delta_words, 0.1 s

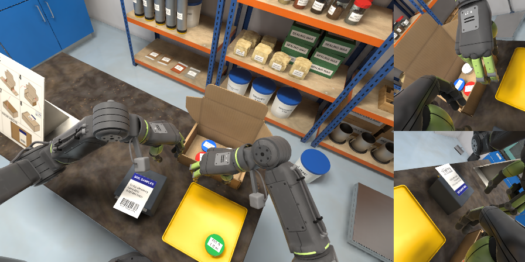R 84 582 256, 1 100 10, -99 0 16, 63, tips 15 8 124, 24 86 125, 6 86 125, -10 40 66, -21 39 60. L -42 538 302, 0 100 0, -86 0 -50, 32, tips 15 -24 125, 24 -70 125, 7 -71 125, -10 -40 67, -21 -40 60. Base. Camera 702, 6 81 59, 100 -7 0

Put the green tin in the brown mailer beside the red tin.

R right 7 down 3 near 67 tipnear 1 ccw 10 open 1t500499500i500500500m500501500r500501500l500499500 L right 0 tipaway 0 close 1t500500500i500500500r500500500l500500500 B500500500
